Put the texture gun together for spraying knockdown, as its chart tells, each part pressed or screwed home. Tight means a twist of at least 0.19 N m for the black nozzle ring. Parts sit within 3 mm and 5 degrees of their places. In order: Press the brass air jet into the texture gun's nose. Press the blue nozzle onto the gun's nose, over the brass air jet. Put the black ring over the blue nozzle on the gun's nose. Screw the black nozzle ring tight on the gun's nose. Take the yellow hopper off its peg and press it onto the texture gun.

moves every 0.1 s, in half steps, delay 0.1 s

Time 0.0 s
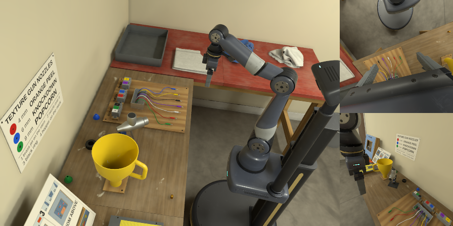C543 R566702530500600500480500402110e637670492

hold
R500496500
R500486500e500486500
R500472500e500470500
R502460502e500460500
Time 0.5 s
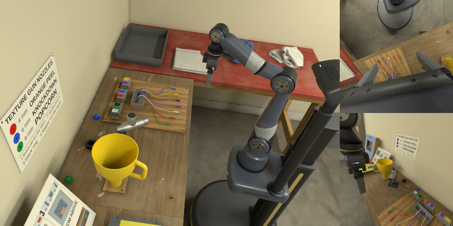C543 R566699530500600500480500402110e636669493

R502450502e498460502
R500450500e496460502
R500456500e498460500
R500460500e500460500
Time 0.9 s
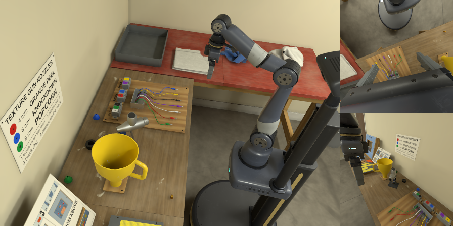C543 R566689530500600500480500402110e636660493

R502460500e500460500
R502460500e500460500
R500460502e500460500
R500460502e500458500
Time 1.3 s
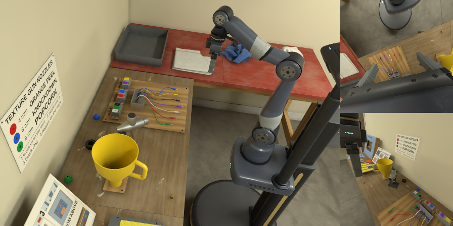C543 R566680530500600500480500402110e636651493

R500460500e502458500
R502460500e502458500
R502460500e500458500
R500462502e502458500
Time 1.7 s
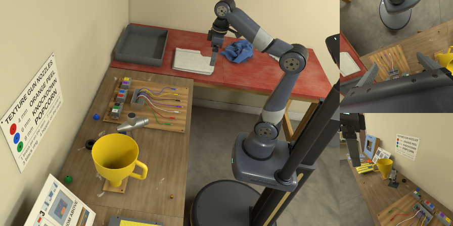C543 R566670530500600500480500402110e636640493

R500472502e504460498
R502486500e504476498
hold
hold
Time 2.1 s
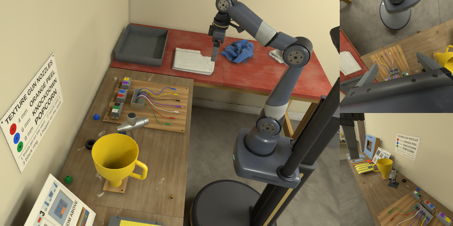C543 R566667530500600500480500402110e637634492

hold
hold
R491514489500500498500
R481530474498502496492
R471550452497502494500
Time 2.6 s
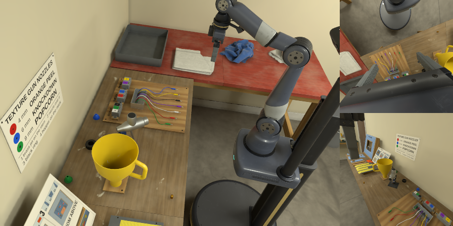C543 R565669528501600500480500402110e636635492

R464566437497502492489
R459580424495502490500
R456588418495504490494
R458588416497504490500
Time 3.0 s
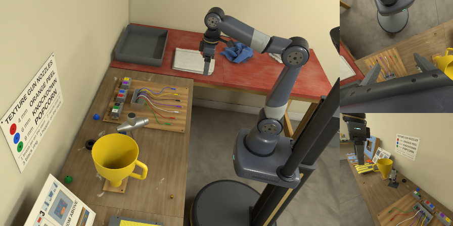C543 R558682516507600498479500402096e633635492

R460590413497504490494
R462590413497504492500
R464590415497504494493
R466592413499504494500
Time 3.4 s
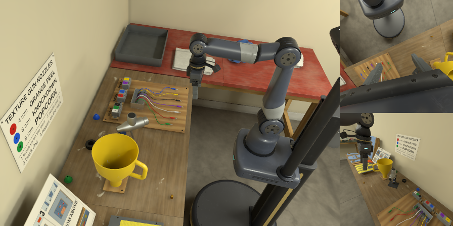C543 R549701497514599497476500403084e624636492

R468592413499504494494
R470592412500504496500
R470592412500504498494
R474592412500506500500
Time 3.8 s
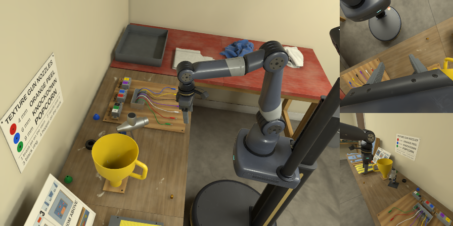C543 R541722478519598496473502404071e611640487

R476592412498506500493
R478596412498506500500
R476594414500506502494
R478594414500506504500
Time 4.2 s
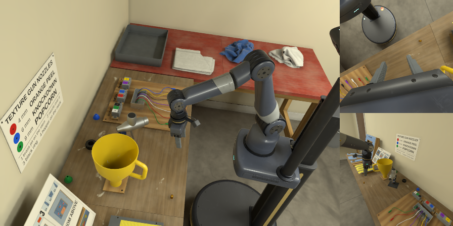C543 R536743458520598496469502405058e597646479

R480596414498506504494
R482596413498506504500
R484592417499504506496
R487582427499504506500
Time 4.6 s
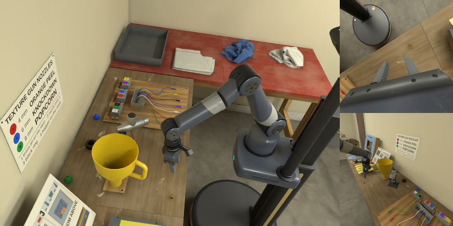C543 R531766437517598496465502406042e583660465

R488568439499504506500
R492546459498504504500
R496526476
R499510490498502502500
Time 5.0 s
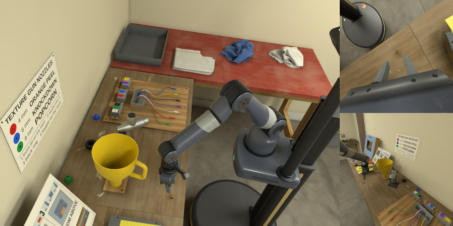C543 R529779426515599495462501407042e578667458

hold
R502498502
hold
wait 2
R502496504
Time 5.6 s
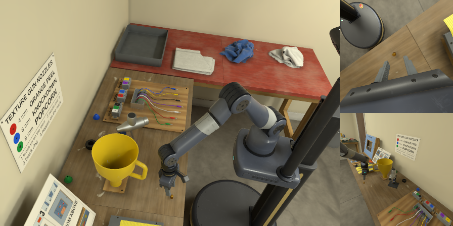C543 R528780424514599495462500408042e578668457

hold
hold
hold
R504510504
R509522505498500500496
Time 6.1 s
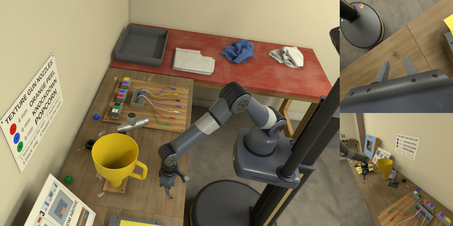C543 R529781425514599495462500408042e578668457

R513536505
R515544505500498500491
R512546503
R508538501
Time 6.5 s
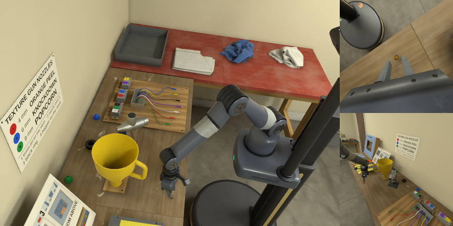C543 R531789425514599494462500407031e576671457

R506526501
R504514500
hold
R504500502500500500497
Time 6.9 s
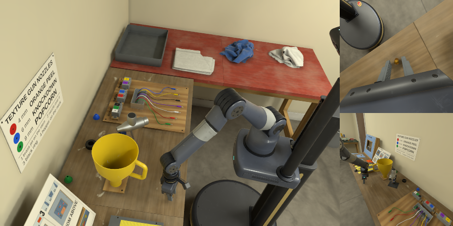C543 R532794425514599494463500407031e574674455

R502498502
hold
hold
hold
R502498502500500500472
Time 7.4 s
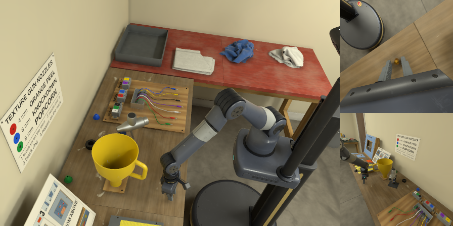C543 R532794425514599494463500407028e574674455

hold
hold
hold
hold
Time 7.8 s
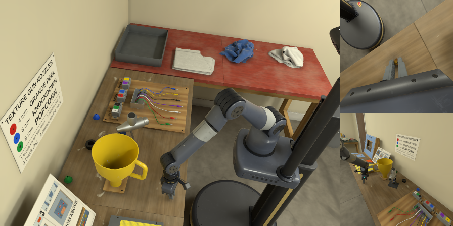C543 R532794425514599494463500407011e574674455

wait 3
R500486502
R500472502498500502500
R499458506490500503500
R497452512482500504500
R494450527471498507500
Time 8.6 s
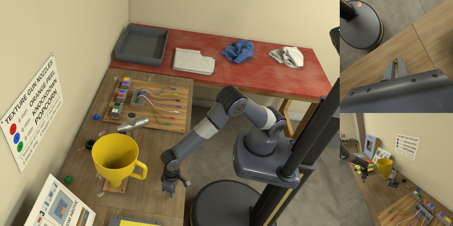C543 R531789425513599492463497407011e576671457

R492452541461498512500
R490454561455500516500
R487458580456502518500
R487462594458504522500
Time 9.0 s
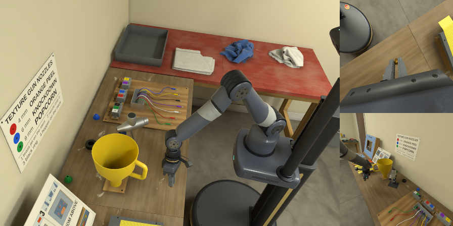C543 R529778436504592462465465413011e580659476

R488464602460504524500
R490464609463506530500
R491464613463510534500
R489462618466516539500
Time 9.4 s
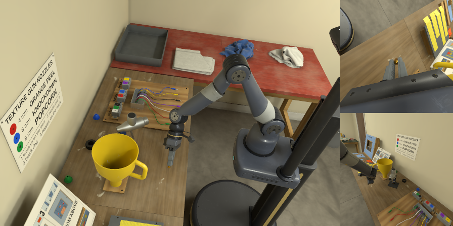C543 R527772455488579439470439427011e582656491

R485460618468518543500
R481458616470522549500
R477458613475526551500
R472458605479530550500
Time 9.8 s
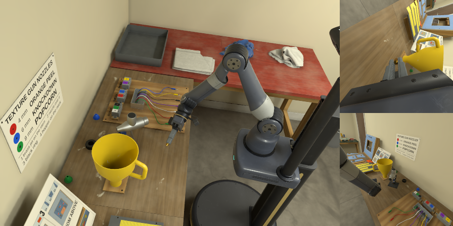C543 R524763481457552426485416449011e584657511

R469460597480530548500
R464464582484528544500
R462468566486524540500
R462476542491518529500
